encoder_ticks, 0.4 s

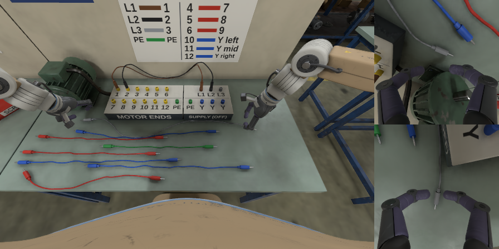R joints 83 37 -95 86 -69 0 152, 438 -239 47, 5 20 -98, 97 -25 0, 23, tips 0 -20 130, 0 19 131. L joints 88 62 -107 97 -51 -21 64, 471 442 60, 42 8 -90, -52 84 -17, 43, tips 0 31 131, 0 -29 131. Torso joints 510. Base. Head 0 57. Camera 91 1 566, 54 0 -84, 0 -100 0
2989,2467,973,3022,1262,2044,3780,23,0,-20,130,0,19,131,3051,2759,832,3153,1464,1807,2775,43,0,31,131,0,-29,131,510,0,0,2048,2047,2699

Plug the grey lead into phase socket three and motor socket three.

2989,2468,973,3022,1262,2044,3780,23,0,-20,130,0,19,131,3091,2677,808,3002,1376,1961,2522,44,0,31,131,0,-30,131,510,0,0,2048,2048,2699
